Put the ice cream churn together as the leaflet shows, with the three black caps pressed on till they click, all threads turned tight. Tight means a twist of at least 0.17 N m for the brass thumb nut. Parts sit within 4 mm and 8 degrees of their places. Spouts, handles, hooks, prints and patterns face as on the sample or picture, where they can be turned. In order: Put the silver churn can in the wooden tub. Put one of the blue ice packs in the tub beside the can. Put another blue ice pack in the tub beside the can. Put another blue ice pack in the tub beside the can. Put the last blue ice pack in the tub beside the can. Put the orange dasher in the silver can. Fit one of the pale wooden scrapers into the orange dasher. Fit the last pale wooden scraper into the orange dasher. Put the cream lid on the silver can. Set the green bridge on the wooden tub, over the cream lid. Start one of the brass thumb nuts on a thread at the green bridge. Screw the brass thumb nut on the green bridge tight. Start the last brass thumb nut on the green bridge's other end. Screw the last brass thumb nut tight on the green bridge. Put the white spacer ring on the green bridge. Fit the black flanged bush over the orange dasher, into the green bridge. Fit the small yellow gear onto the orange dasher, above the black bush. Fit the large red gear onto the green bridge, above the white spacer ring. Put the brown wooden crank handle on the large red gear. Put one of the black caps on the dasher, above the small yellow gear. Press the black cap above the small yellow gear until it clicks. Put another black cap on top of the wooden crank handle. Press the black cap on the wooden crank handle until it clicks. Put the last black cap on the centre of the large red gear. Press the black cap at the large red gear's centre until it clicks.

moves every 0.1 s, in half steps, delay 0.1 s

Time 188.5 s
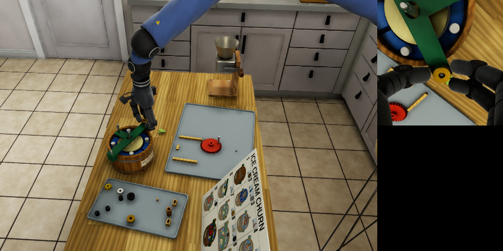C542 R463708484500600500451500587026t500475658i515523660m485524660e554560507

hold
R501496496500504500500t500504500i500497500m500497500e496518502
R501498496500508500500t500506500i500495500m500495500e497532510
R501498498500518500500i500495500e500540518
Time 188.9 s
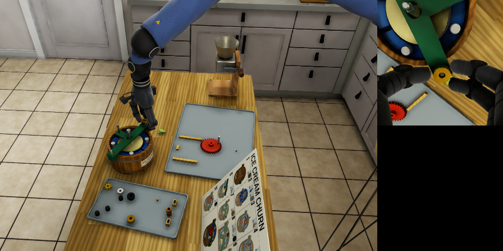C542 R463708484500600500451500587025t500476658i515523660m485524660e554560508

R503498500500532500500t500504500i500495500m500495500
R501496498500554500500t500498500i500495500m500495500e496524505
R500496497501572498500i500501500m500495500
R501498496501590498500t500501499i500499499m500499499
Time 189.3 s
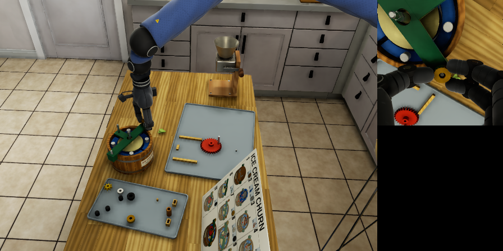C542 R463708484500600499473500596016t500480659i515518661m485519660e555565512

R501500496500602500500t500504498i500497498m500497498
R500498497500608500500t500506497i500494497m500496497
R500498497500610500500
R500496497501608498500t500506498i500494498m500494498e499544510
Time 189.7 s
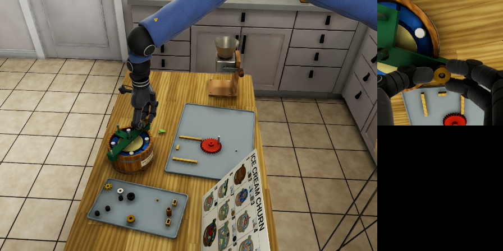C542 R462708484500600500542500591015t500480658i515517660m485518660e556572516

R500496497501606498500
R501496496501604498500
R503496497500604500500e501538508
R503498497500604500500m500494497
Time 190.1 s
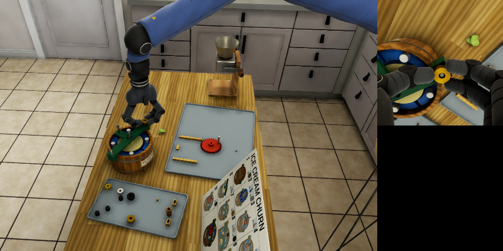C542 R462708485500600500594500534014t500481658i515516660m485518660e557580519

R503498497500604500500
R503498497500604500500
R503498497501606498500e499534502
R502498494501606498500
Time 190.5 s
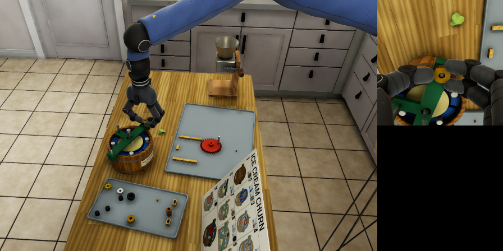C542 R462708485500600500592500460013t500480658i515515659m485517660e559587522

R501496493501592498500t500506497i500500499
R501498496500466500500
Rt500507497i500501501m500491497
hold
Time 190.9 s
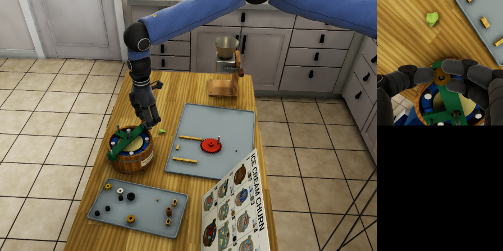C542 R463708486500600500565499424012t500481658i515511658m485519660e560591523

R500496494
hold
Rt500511494i500495497m500489495e494496492
R499496492t500517490i500490495m500483492
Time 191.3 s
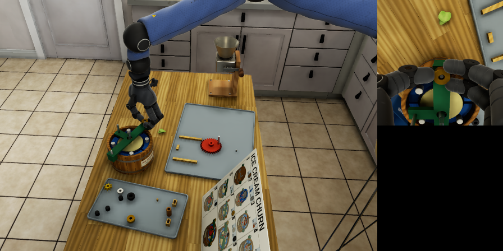C542 R462708486501600500580499440012t500481658i515513660m485518660e559590523

R498496490502502501500t500519488i500488493m500481490e490486487
R498496490500506503500t500520488i500488494m500481490e490486487
R498496490502510501500e494494492
R499496492500514500500e494502492
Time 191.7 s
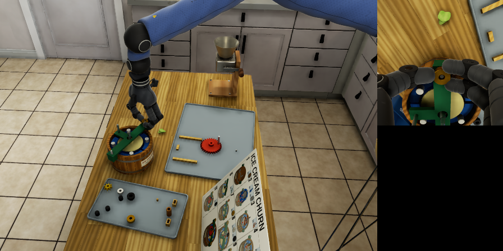C542 R462708486500600500578500437010t500482658i515512659m485518660e559586522

R499496492500520500500
R499496492500522500500
R499496492502520501500
R498496490503516500500
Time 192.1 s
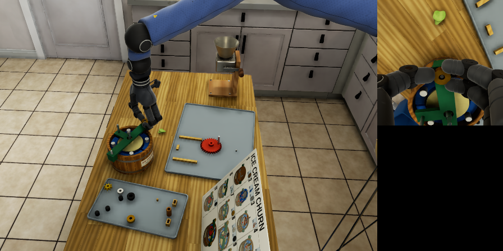C542 R462708486500600499569500427010t500482658i515511658m485518660e559587522

R498496490501510498500
R498496490500508500500i500491496m500480490
R498496490500508500500
R498496490502508501500
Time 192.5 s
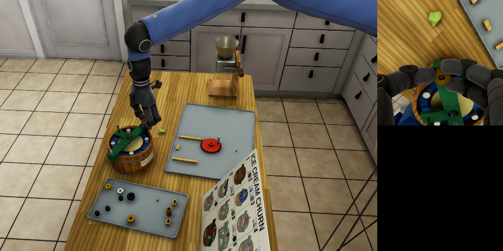C542 R463708486500600500562500421009t500482658i515510658m485518660e559588522

R496496489502508501500
R496496489500508500500
R496496489501508498500e487498484
R496496489501508498500t500520487i500494496e489490485
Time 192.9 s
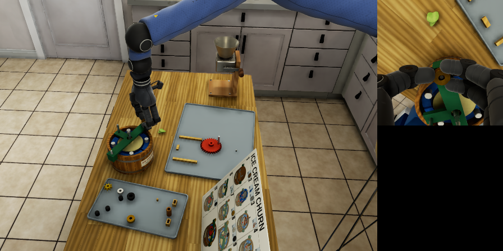C542 R463708486499600500557500418009t500482658i515509658m485518660e560588523

R496494489502508501500e490488487
R496494489502508501500e490492487
R496494492500508500500
R495494491500508500500
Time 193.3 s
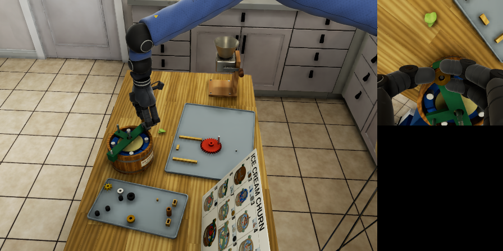C542 R463708486499600500552500415009t500482658i515508658m485518660e559585522

R496494492501508498500
R496494492503510500500i500495498m500479489
R496494492502510501500
R498494493500508500500
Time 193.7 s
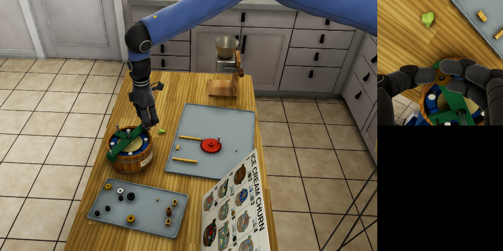C542 R463708485500600500547500412008t500483658i515508658m485519660e559586522

R498496493500508500500
R498496493503510500500
R500496494503510500500
R500496494500508500500
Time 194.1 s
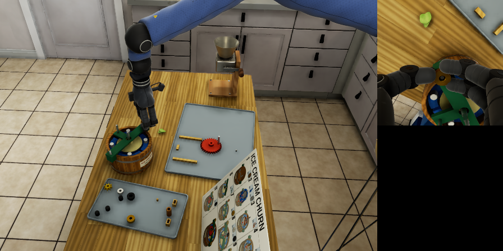C542 R462708485500600500542500409008t500483658i515508658m485519660e559586522

R503496497500500500500
Ri500496498m500477488
hold
hold
